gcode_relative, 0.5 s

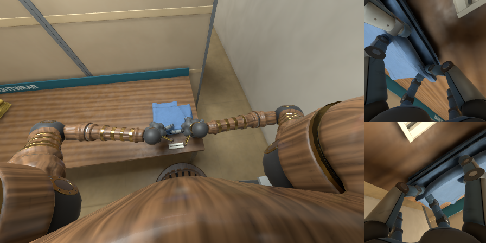R 451 -104 68, 48 11 -87, 85 19 49, 3, tips 0 -13 175, 116 0 177, -1 10 174, -122 0 175. L 456 112 69, 49 4 -87, -85 -18 -49, 4, tips 0 12 175, 115 0 177, 0 -12 175, -115 0 177. Base. Camera 98 -10 870, 44 -7 -89, -16 -99 0

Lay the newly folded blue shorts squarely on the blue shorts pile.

T1 G91 G1 X-2.5 Y-0.6 Z-0.3 A0.0 B0.0 C0.0 S0.0
T2 G91 G1 X-3.1 Y0.3 Z-0.2 A0.0 B0.0 C0.0 S0.0
